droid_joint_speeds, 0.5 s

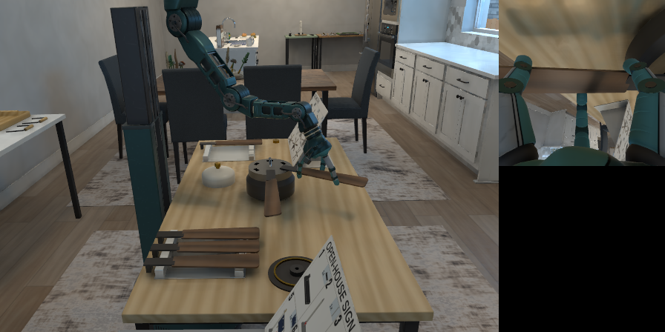R joints 29 32 60 -4 -57 -141, 570 -227 134, 18 28 -94, -50 85 16, 105, tips 0 -89 151, 67 39 153, -13 8 155. Torso joints 782. Base. Camera 324 -1631 723, -1 93 -37, 100 0 -3

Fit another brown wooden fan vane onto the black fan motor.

[-0.01, -0.01, -0.02, -0.02, 0.03, 0.01, 0.39, 0.000, 0.000, 0.000, 0.000, 0.000, 0.000, 0.000, 0.000, 0.000, 0.000, 0.000, 0.000, 0.000]
